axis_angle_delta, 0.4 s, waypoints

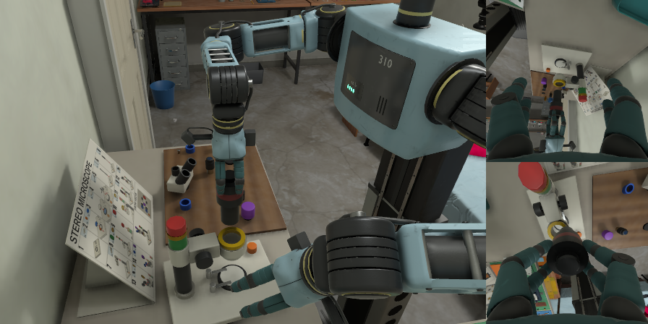R 429 -8 321, -1 -1 -100, -29 -96 1, 40, tips 20 -27 130, 19 29 131, -19 29 131, -19 -28 130. L 444 275 347, 6 -54 -84, 99 12 0, 112, tips 19 66 131, 19 -66 131, -19 -66 131, -19 66 131. Base. Camera 623 567 811, -29 -75 -59, -93 36 1

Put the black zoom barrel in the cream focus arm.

right position: 0.6 2.9 -1.5; rotation: 0.11 -0.12 0.99 4.6; gripper: 2.5; thumb: -0.1 2.6 -1.0; index: 0.0 -4.3 -2.2; middle: 0.1 -4.3 -2.2; ring: 0.1 4.1 -2.0
left position: 0.0 -0.1 0.0
base: 0.0 0.0 0.0
